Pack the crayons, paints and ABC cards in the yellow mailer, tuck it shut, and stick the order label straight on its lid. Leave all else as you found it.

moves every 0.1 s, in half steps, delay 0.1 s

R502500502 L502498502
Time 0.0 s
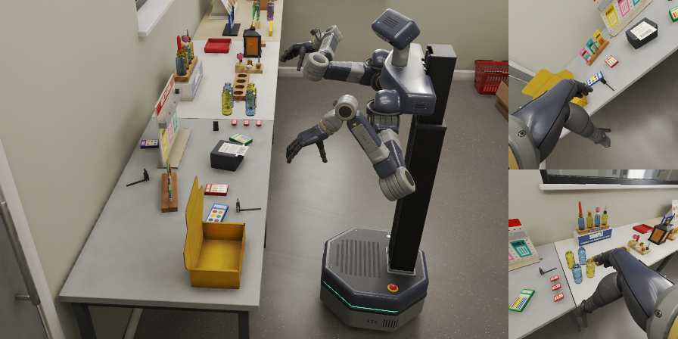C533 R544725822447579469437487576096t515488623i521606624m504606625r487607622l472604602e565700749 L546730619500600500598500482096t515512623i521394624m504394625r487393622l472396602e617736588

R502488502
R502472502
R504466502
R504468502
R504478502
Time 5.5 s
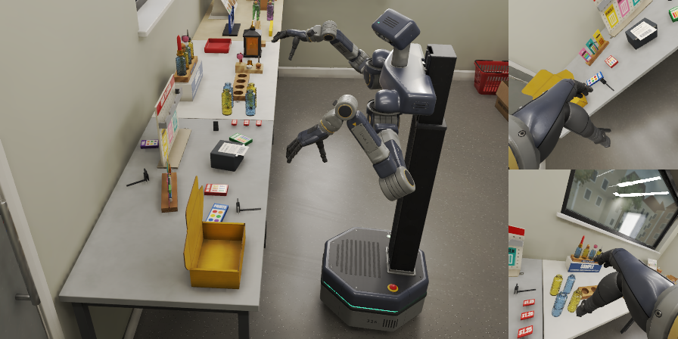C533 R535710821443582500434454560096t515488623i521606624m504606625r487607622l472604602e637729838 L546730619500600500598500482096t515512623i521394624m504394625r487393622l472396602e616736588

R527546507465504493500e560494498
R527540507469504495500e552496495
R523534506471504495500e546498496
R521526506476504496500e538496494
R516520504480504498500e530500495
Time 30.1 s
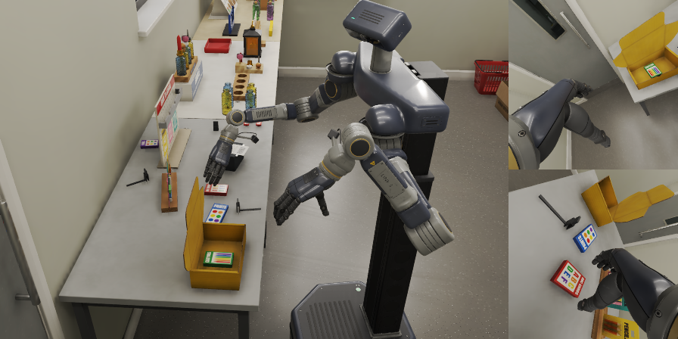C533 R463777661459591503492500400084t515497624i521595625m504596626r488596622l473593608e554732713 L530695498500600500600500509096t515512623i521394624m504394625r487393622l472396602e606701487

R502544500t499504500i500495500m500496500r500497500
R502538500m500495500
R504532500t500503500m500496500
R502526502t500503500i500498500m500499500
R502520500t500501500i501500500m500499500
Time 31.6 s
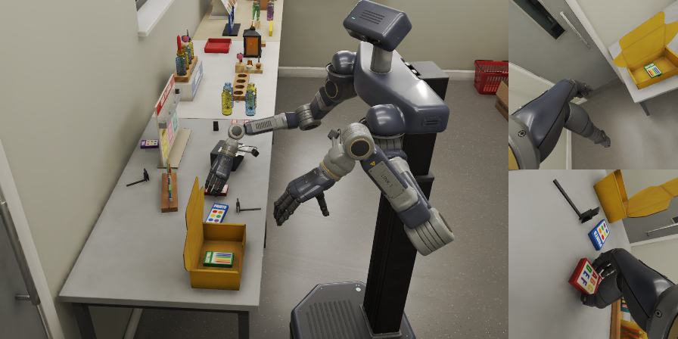C533 R463791660459591503492500400055t515511625i520581625m504581626r488576622l473579609e555737708 L530695498500600500600500509096t515512623i521394624m504394625r487393622l472396602e606701487

Rm500497499
Rt500512499i500493499m500494499r500498500l500498500
Ri500492499l500497500
R500502502
Rt501511499
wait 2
R502482502e493488511
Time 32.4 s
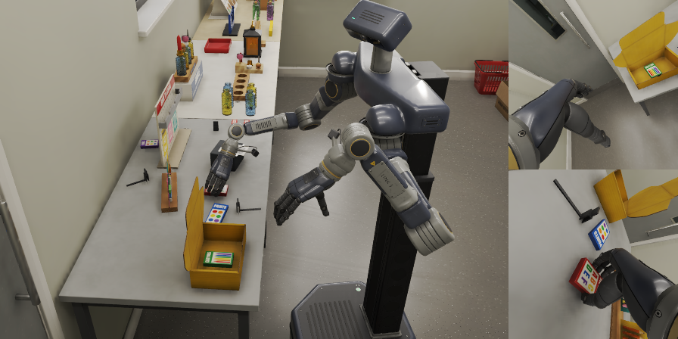C533 R463791660459591503492500400054t515513624i520581625m504581625r488575622l473577610e555737708 L530695498500600500600500509096t515512623i521394624m504394625r487393622l472396602e606701487

R502462498
R500450482
R502450462
R501458432
R501468405t500512499m500499500e456490486
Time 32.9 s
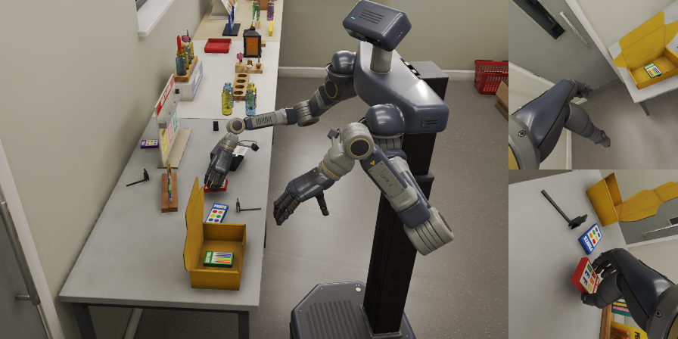C533 R463782656459591503492500400052t516513624i521581625m504578625r488575622l473577610e553734710 L530695498500600500600500509096t515512623i521394624m504394625r487393622l472396602e606701487

R504472393
R512470390
R526464395
R539460402
R543464401e461494468
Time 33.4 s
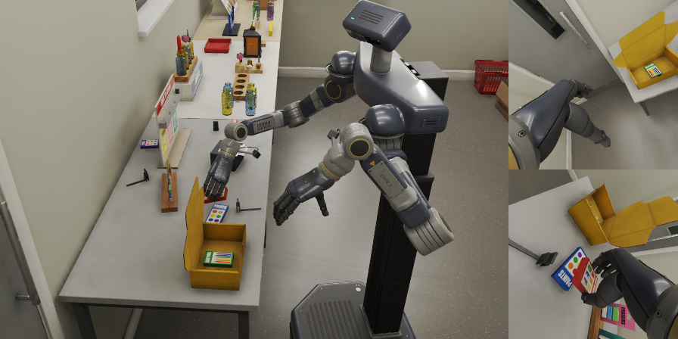C533 R465773628459591504492501400052t515514624i521582625m504579625r488575622l473577610e542733704 L530695498500600500600500509096t515512623i521394624m504394625r487393622l472396602e606701487

R538472398500498500500
R526482393
R511492388498500500500
R503500387
R499502388e448482415
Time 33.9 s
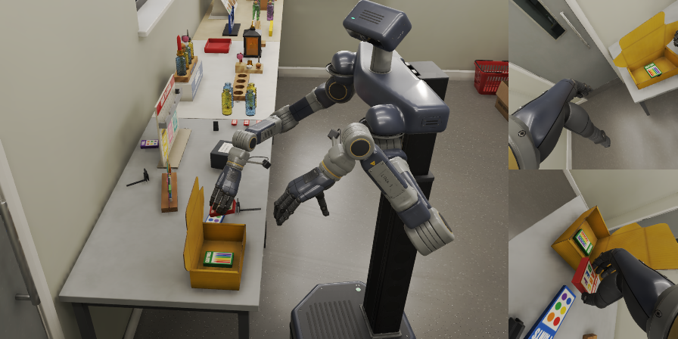C533 R473767598460591503493501400052t515514624i521582625m504579625r488575622l473577610e529731690 L530695498500600500600500509096t515512623i521394624m504394625r487393622l472396602e606701487

R496502390e451476412
R494504396
R494504412
R495504430
R495502450
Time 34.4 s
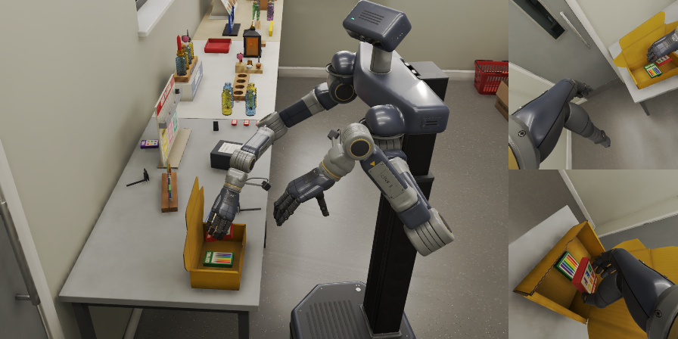C533 R471769566460592504493501400052t515514624i521582625m504579625r488575622l473577610e517725662 L530695497500600500600500509096t515512623i521394624m504394625r487393622l472396602e606701487

R497500468
R499498486
hold
hold
hold
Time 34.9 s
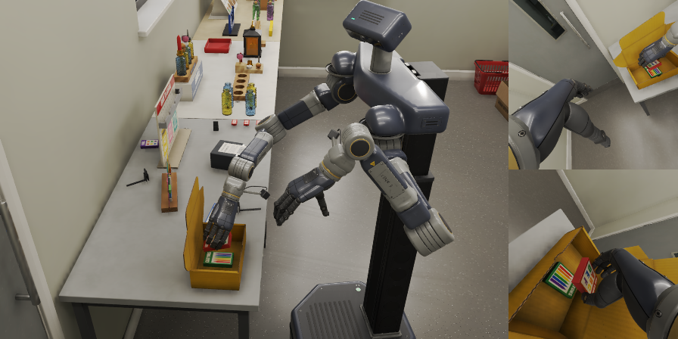C533 R471769560460591503493500400052t515514624i521582625m504579625r488575622l473577610e516724658 L530695498500600500600500509096t515512623i521394624m504394625r487393622l472396602e606701486

hold
hold
R502498504
hold
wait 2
R502518502
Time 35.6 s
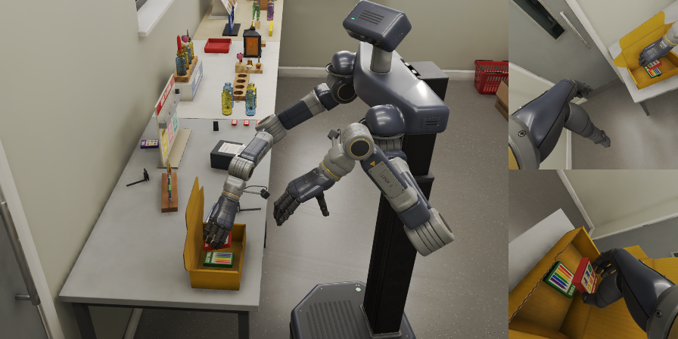C533 R471769560460591503493500400052t515514624i521582625m504579625r488575622l473577610e516724658 L530695498500600500600500509096t515512623i521394624m504394625r487393622l472396602e606701487

R504538500
R504550500t502511499i500491500
R504554500e509510491
R504546500
R502534502
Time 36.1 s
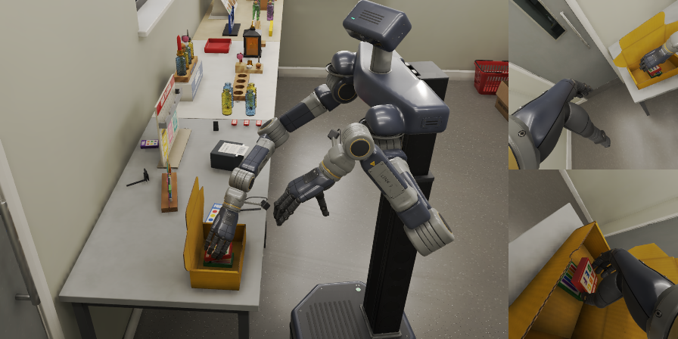C533 R471782559460591503493500400052t516514624i521582626m504579625r488575622l473577610e519728657 L530695498500600500600500509096t515512623i521394624m504394625r487393622l472396602e606701487

R502526502
R502520502t501508499i499493499
R500514504t500503500i500498500m500500501
Rt500499500i500501500m500501501r500501500l500501500
Rt500499500i500503500m501503501r500503500l500503500
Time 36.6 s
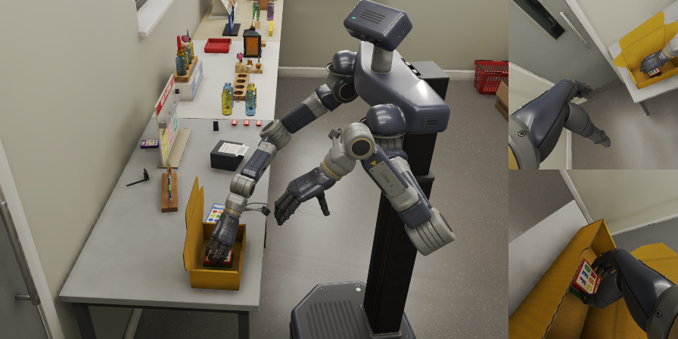C533 R471785559459591502493499400053t516512625i521582626m503578624r488575622l473577610e520729656 L530695498500600500600500509096t515512623i521394624m504394625r487393622l472396602e606701487

Rt500498500i500504500m501505501r500504500l500504500
Rt500497500i500505500m501506501r500505500l500505500
R503506506t500491500i500509500m501511501r500514500l500512499
Rt500492500i500509500m501511501l500511499
Ri500507500m501510501l500508498
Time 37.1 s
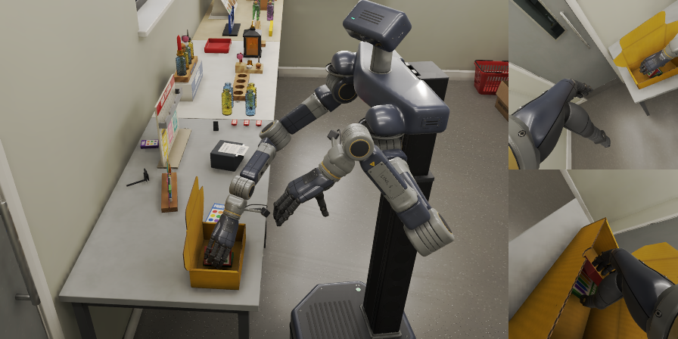C533 R471787560459591503493500400073t515504625i521593626m504591625r488588622l472590609e520729656 L530695498500600500600500509096t515512623i521394624m504394625r487393622l472396602e606701487

Ri500501500m500505500
Ri500497500
Ri500495500m500497500
Rt500501500m500496500l499504499
Rm500496500
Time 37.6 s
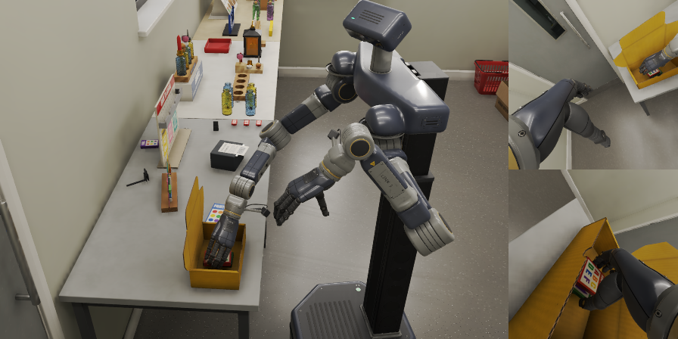C533 R471787560460591503493500400075t515502624i521592626m504593626r488591622l473589609e520729656 L530695498500600500600500509096t515512623i521394624m504394625r487393622l472396602e606701487

hold
hold
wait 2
R502478502
R502456502
R500436504500502498500
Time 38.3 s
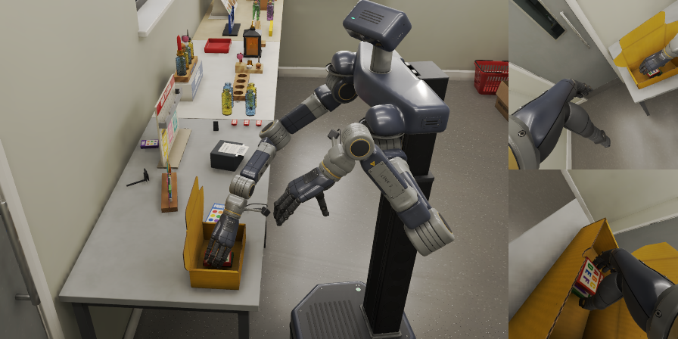C533 R471784559459591503493500400073t515503624i521591626m504591625r488591622l472592608e519728657 L530695498500600500600500509096t515512623i521394624m504394625r487393622l472396602e606701487

R501422506498506496500t500504500i500497500m500496500r500496500l500496501 L501500506t500496501i500504501m500504500r500504500l500503502
R507420507489514491500t500512500i500489500m500488500r500489500l500488501 L490510517498502500500t500491501i500509501m500506500r500507500l500505503
R509424511483524486500i500489500m500488500r500489500l500488501e494494521 L477522532496502500500t500490503i500505502m500503501
R512438519476534478500t499511500i500489500m500488500r500488500l500492499 L461538552496502500500t500496500i500503500m500503500r500502500l500502501
R514450521471540475500t500510500i500488500m500488500r500488500l500492499 L448552569494504501500t500497500i500504500m500505500r500505500l500504502
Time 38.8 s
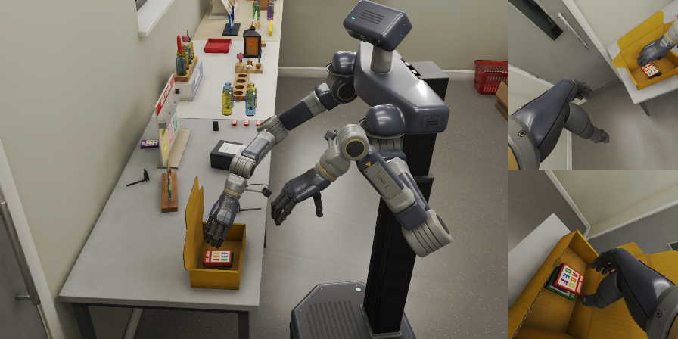C533 R473764561468595499479491403052t515513625i521581626m504580626r488581622l473580610e518727662 L526699502500600498600500508089t515504625i521400626m504398626r488400622l472400605e602703486

R514456525469542473500t500509500i500488500m500489500r500489500l500491500 L446558582492506501500i500501499m500504499
R511454531469542473500t500509500i500494500m500495500r500494500l500495500 L446560588490506501500m500504500l500502501e442512498
R508450543469542473500t500503500i500496500m500496500r500496500l500496500 L450562591490506503500i500499499m500501500e438508500
R505446556469542475500t500504500i500498500 L455560593492506503500t500485501i500507501m500505500e430508503
R501442570471542475500t500502499i500496499m500497499 L459560596492508501500t500501500i500503500m500501500e418508508
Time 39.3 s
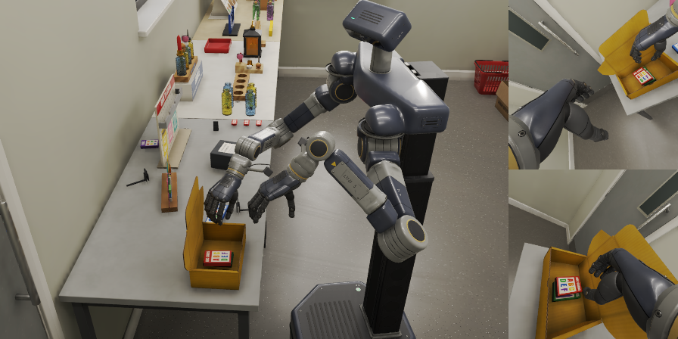C533 R476751569489597478438476425030t515524625i521569626m504568626r488568622l472571609e526736670 L511716525499600491600501503083t515501625i521403625m504403625r488404622l472404606e585706486

R496440581471540473500t500502500i500499500m500499500 L461560598492508501500t500503499e409506515
R488440590471540473500 L466558602492506503500t500508499e402506523
R481442592471540475500m500501500 L470556603490506503500e395506532
R470448587471540475500 L476556603490506501500
R461454578469540475500 L478556605490506501500
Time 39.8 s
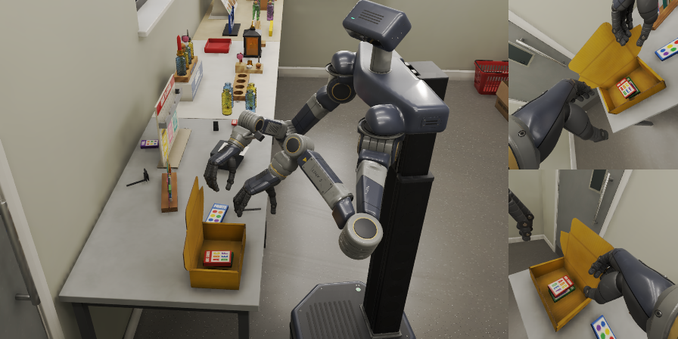C533 R474736589498590456412478458026t515526625i521567626m504567625r488567622l472570609e534741677 L501731549498599483600501497082t515502624i521405625m504405625r488404622l472404606e563707491

R454464567471538475500 L478556605490508501500
R451472557474536476500 L478558605492508501500e409512577
R456478542478532480500 L476556605492508503500e419512582
R465484531482526484500 L474556603490508503500e429514593
R474490523487518489500 L468556602490508501500e439514594
